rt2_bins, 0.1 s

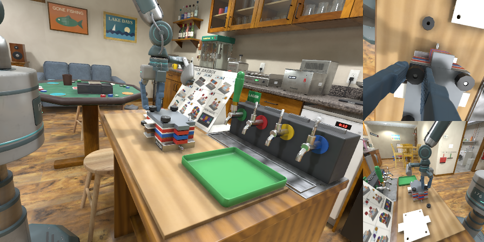R 530 -206 119, 0 -1 -100, 98 -18 1, 28. Camera 228 -828 295, 53 79 -30, 84 -53 10

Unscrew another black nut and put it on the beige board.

0 128 131 128 128 128 174 251
